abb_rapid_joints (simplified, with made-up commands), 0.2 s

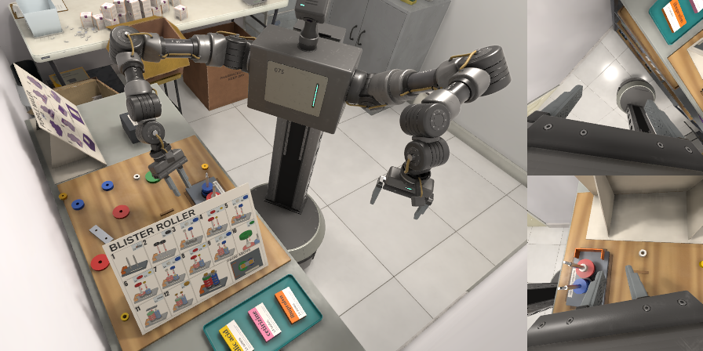R joints 110 47 -122 105 -35 16 -98, 561 -217 152, 17 55 -82, 95 -31 -1, 36. L joints -29 140 32 103 -69 38 137, 479 415 315, 0 0 -100, 0 -100 0, 110. Torso joints 735. Base. Camera 1188 245 1090, -63 -19 -75, -37 93 8
T_ROB_R: MoveAbsJ [109.9,47.2,-121.9,105.5,-35.1,16.4,-97.9], v10, fine, tool0;
T_ROB_R: g_MoveTo 36.3;
T_ROB_L: MoveAbsJ [-29.4,140.0,31.6,103.4,-69.4,38.4,137.3], v10, fine, tool0;
T_ROB_L: g_MoveTo 110.0;
Set_torso [735.1];
Set_base [0.0,0.0,0.0];

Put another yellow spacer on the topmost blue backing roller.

T_ROB_R: MoveAbsJ [106.4,44.5,-122.0,95.2,-33.3,16.8,-96.7], v300, fine, tool0;
T_ROB_L: MoveAbsJ [-29.4,140.1,31.6,103.3,-69.4,38.4,137.3], v10, fine, tool0;
